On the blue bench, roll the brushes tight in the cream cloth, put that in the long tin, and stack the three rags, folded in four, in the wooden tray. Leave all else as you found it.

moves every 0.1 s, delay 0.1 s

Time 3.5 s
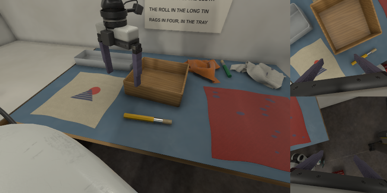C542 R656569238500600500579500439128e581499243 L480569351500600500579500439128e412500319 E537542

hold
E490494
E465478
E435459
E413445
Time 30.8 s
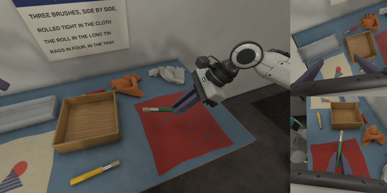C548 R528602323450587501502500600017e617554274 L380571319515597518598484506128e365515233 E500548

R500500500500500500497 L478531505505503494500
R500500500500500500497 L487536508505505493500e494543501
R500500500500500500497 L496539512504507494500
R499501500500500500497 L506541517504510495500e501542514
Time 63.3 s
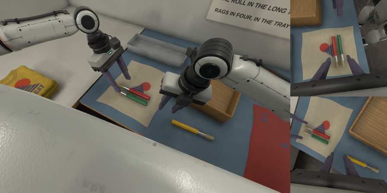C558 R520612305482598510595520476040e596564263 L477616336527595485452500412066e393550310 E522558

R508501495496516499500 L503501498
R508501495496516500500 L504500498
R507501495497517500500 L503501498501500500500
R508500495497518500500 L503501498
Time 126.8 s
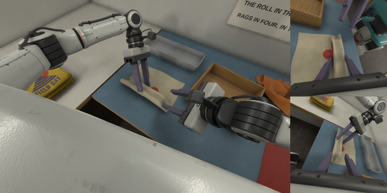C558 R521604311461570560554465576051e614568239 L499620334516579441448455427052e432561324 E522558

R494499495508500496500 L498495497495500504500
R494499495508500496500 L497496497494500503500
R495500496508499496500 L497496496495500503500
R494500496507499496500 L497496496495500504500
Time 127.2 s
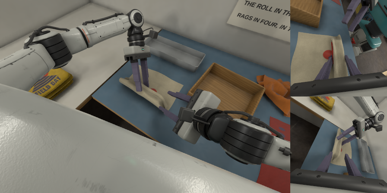C558 R518604309465564568551452572051e612572238 L497618332512575435451447431052e435560325 E522558

R494500496507499496500 L498495496495500504500
R494501497508499496500 L498495496495500504500
R494502498508500496500 L497495496494500504500
R493502498507500496500 L497496496494500504500e510495502
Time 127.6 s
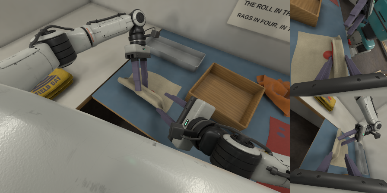C558 R516604307468558575546441566051e609577238 L497616330507570429455439435052e439560325 E522558

R493502498507499496500 L497496496495500503500e508495503
R494503499507499496500 L497495495495500503500e507496502
R494503499507499497500 L497495495494500504500e508496501
R496502499504500498500 L498497498
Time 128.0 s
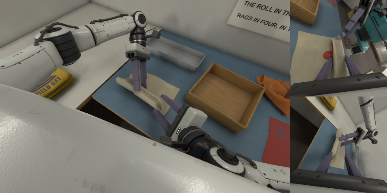C558 R512605307471552580542431559051e605582237 L495615328504564423458431441052e442559325 E522558

R499500500501500499500
hold
hold
hold
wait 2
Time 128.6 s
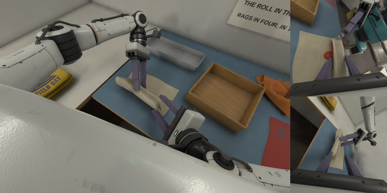C558 R512605306471550581541429558051e604583237 L495614328503563422459430442052e444558326 E522558

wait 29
R498503502500500500504
R497506505500500500506
R496507506
R496507506500500500509
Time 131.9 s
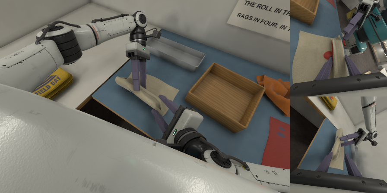C558 R511606308471550581541429558051e604584238 L495614328503563422459430442052e444558326 E522558

R496507506
R496507507
R496506507
R496506508
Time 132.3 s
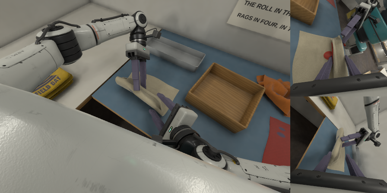C558 R509610310471550581541429558060e602585239 L495614328503563422459430442052e444558326 E522558

R496506508
R496506508
R497506509
R497506509e497498505
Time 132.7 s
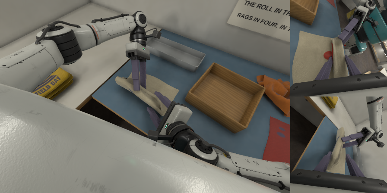C558 R507613315471550581541429558060e599586241 L495614328503563422459430442052e444558326 E522558

R497506509e497498506
R496505510
R496506510
R497506510
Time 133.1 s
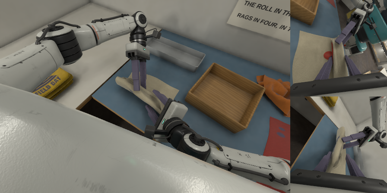C558 R506615319471550582541429558060e597586243 L495614328503563422459430442052e444558326 E522558

R497505510
R497505511
R497506512
R497505511
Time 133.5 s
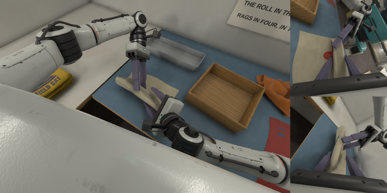C558 R505618323471550581541429558060e596586245 L495614328503563422459430442052e444558326 E522558

R498502507
R499501502
hold
hold
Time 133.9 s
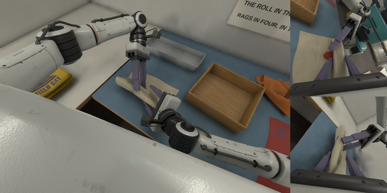C558 R504619326471550581541429558060e594586246 L495614328503563422459430442052e444558326 E522558

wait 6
R500500500500500500497
R500499500500500500497
R500499501500500500497
R500500501500500500497
R500500500500500500497
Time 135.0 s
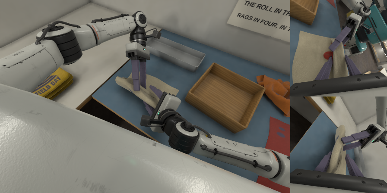C558 R504619326471550581541429558056e594586246 L495614328503563422459430442052e444558326 E522558

R500500500500500500497
R500500500500500500497
R500500500500500500497
R500500500500500500497
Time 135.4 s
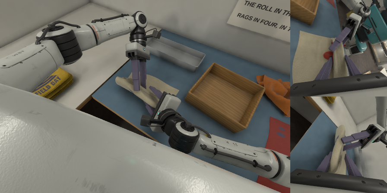C558 R504619326471550581541429558050e594586246 L495614328503563422459430442052e444558326 E522558

R501499500500500500497
R501499500500500500497
R500499500501500500497
R500500500500500500496
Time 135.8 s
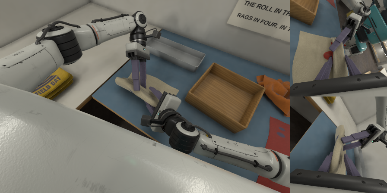C558 R504619326471550582541429558044e594586246 L495614328503563422459430442052e444558326 E522558

hold
R500500501500500500500
hold
R500500500500500500497
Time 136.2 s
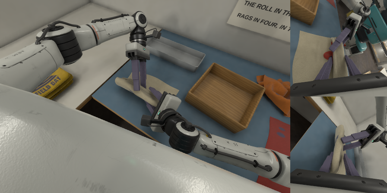C558 R504619327471550582541429558041e594586246 L495614328503563422459430442052e444558326 E522558

R500499500500500500497
R500499500500500500497
hold
R500500500500500500497
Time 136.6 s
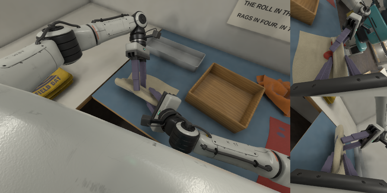C558 R504619327471550582541429558035e594586246 L495614328503563422459429442052e444558326 E522558

hold
R500500500500500500497
hold
R501500501500500500497
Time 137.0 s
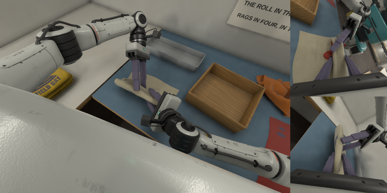C558 R504619327471550582541429558029e594586246 L495614328503563422459430442052e444558326 E522558

hold
R500500500500500500497
hold
hold
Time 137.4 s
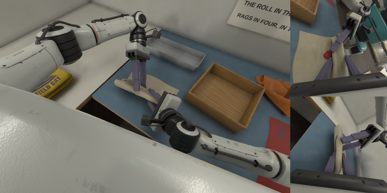C558 R504619327471550582541429558023e594586246 L495614328503563422459430442052e444558326 E522558

R500500500
R500500500500500500497
R500500500500500500497
R500499500500500500497
hold
R501500501500500500497
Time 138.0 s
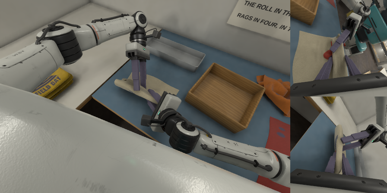C558 R504619327471550581540429558021e594586246 L495614328503562422459429442052e444558326 E522558

R501500501500500500497
R501500500500501500497
R500500500
R500500500500500500497
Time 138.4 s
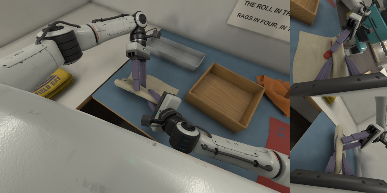C558 R504619327471550582540429558021e594586246 L495614328503562422459429442052e444558326 E522558

R500500500500500501497
R500500500500500501497
hold
R501500500500501500497
R501500500499501500497
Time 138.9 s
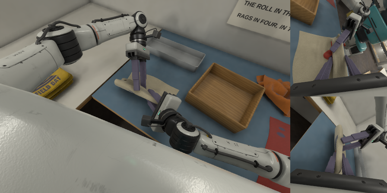C558 R504619327470550582540429558021e594586246 L495614328503562422459429442052e444558326 E522558

R500500500499500500497
L500500500500500500520
L500500500
hold
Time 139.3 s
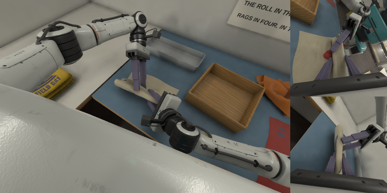C558 R504619327471550581540429558021e594586246 L495614328503562422459429442052e444558326 E522558

hold
R500499501500500500497
R500499500500500500497
R500499500500500500497
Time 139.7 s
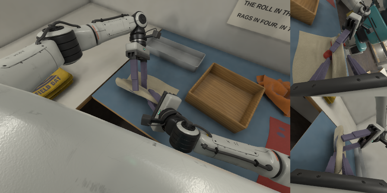C558 R504619327471550581540429558020e594586246 L495614328503562422459429442072e444558326 E522558

R499500500501500501497
R499500500501500501497
R500500499500500500497
R500500500500500500497
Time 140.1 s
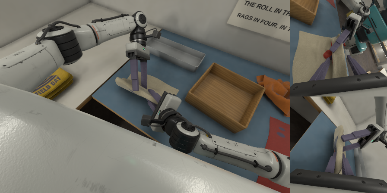C558 R504619327471550582541429558020e594586246 L495614328503562422459429442072e444558326 E522558

R500500500500500500500
hold
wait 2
R500499500500500500504 L500498504
L500496508e510492503
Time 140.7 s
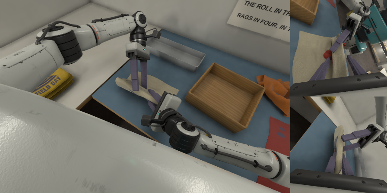C558 R504619327471550582541429558020e594586246 L495614329503562422459429442072e445557326 E522558

R500499500 L500494509e511487504
R500499500499500501500 L500493510e510486503
R500498500 L500493509e511487503
R500497500499500501500 L499493508e510487503
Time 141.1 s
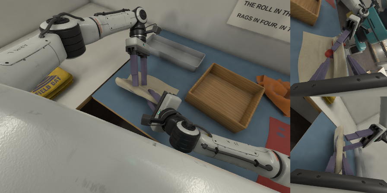C558 R504619327471551581541430559020e594586246 L495611333503562422459429442072e448553327 E522558

R500498499499500501500 L499492507e510486503
R500498499499500501500 L498491507e508487502
R500498500498500501500 L497491506e506488502
R500497500498500501500 L496490505e503488502
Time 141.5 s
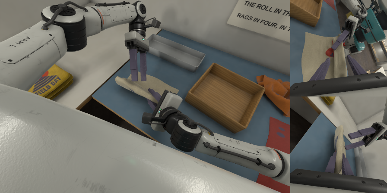C558 R504618327470552580542432560020e595585246 L494608336503562422459429442072e452547327 E522558

R499496499497500502500 L496489505501500499500e496488502
R499496499495500504500 L495489505502500498497
R499495499493500505500 L494488504503499496500
R499494498491500506500e506488507 L493486504504498494500
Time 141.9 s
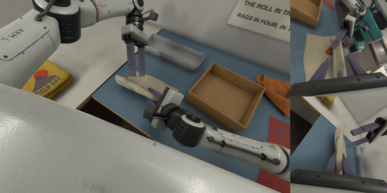C558 R504616326468555577545438564020e596584248 L492603338504564423458432441070e451542328 E522558

R499493498490500508500 L494484505506497493500
R500492498489500509500 L495484505507497492500
R500492497488500508500 L495485503507497491500
R499491497487500508500 L495485503507498490497
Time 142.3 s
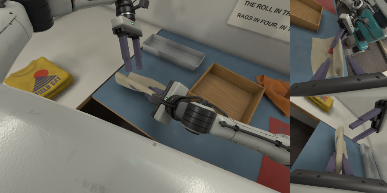C558 R504613325461563567552455573020e598579250 L489596340515570430453443433069e436535329 E522558

R500491498487500509500 L496485502507498490500
R501492498488500509500 L498486501507498490500
R501492498489500508500 L499486500508498491500
R500491498490500507500 L499487499508499491500e474491491
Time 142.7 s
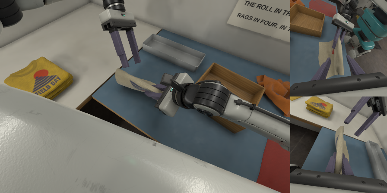C558 R504608324451569553556479580020e602572252 L488589341530575441447461425066e418530325 E522558

R501491498489500507500 L499488498507499490500
R502490498489500508500 L499488497507499490497
R502490498489500508500 L498487496508499490500
R502490497489500508500 L497488495509499489496
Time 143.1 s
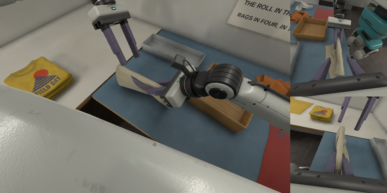C558 R504605323444571542558497582020e603569253 L488584340540576449444476421066e409528322 E522558

R503490497489500508500 L497489496509500489500
R503491497489500507500 L498489496509500490500
R503490497490500507500 L498490495509500490500
R503491497490500507500e502496500 L498491495509500491500
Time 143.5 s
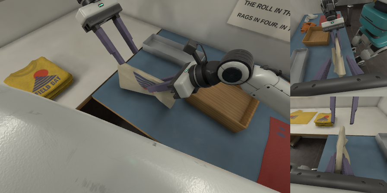C558 R505600322435570530557518580020e605567253 L487579337553575460442498418062e396529315 E522558

R502494499494500505500e502496500 L498495497505500494500e487506490
R501498500498500502500 L500498499e495513497
L500501500500500500500e500515502
Re500500500 L500501500e502514501
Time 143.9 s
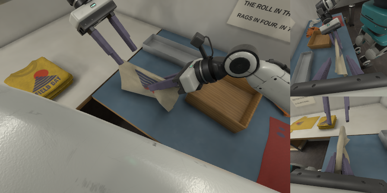C558 R506598321431568525555527579020e605566253 L486577336559573465443507418062e390532310 E522558

Re500500500 Le502515502
Le502516501
Le503517501
Le505518502
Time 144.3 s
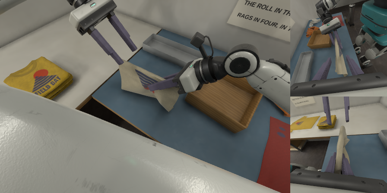C558 R506598321431568525556527579020e605566253 L486577336558573466443507418062e391538310 E522558

Le504516501
Le505518501
Le506519501
Le507519501
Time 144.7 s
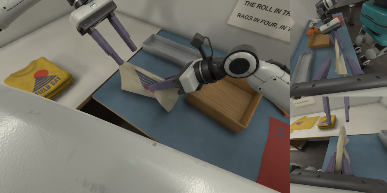C558 R506599321431568525556527579020e605566253 L486577336559573465443507418062e393547311 E522558

Le509519502
Le510521501
Le512521502
R500498499498500501500 L500499499501500499497e508518499
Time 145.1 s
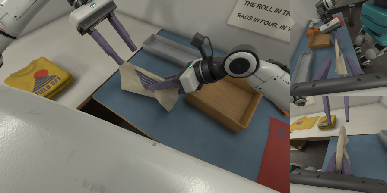C558 R506598321431568525556527579020e605566253 L486577336559573466443507418062e396556311 E522558

R502494498494500505500 L499496498506500496497e496511492
R503491498490500507500 L499494496510501493500e485502487
R504491498489500508500 L500494496511501492500
R504490498489500508500 L501495496510500492500
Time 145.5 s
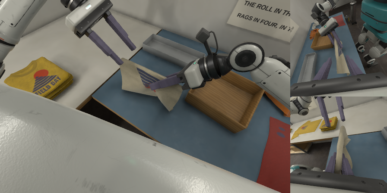C558 R507596321426565518553540575020e605566253 L486575335564572473443520420059e395561308 E522558

R505490497488500508500 L502495495510500492500
R505490497488500508500 L502495494511500492500
R505491498488500509500 L503495494511500493500
R505491498488500509500 L503496494510500493500
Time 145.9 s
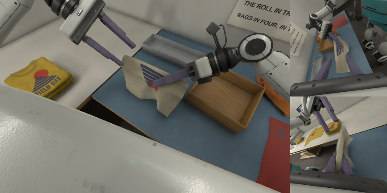C558 R510591320417556505545562564020e604568253 L487573333573567486448542426059e385559299 E522558

R506491498488500508500 L504497494510500492500
R506491498488500508500 L504497494510500492500
R506492498488500508500 L504497495511500493500
R506492498488500508500 L505498495511500493500
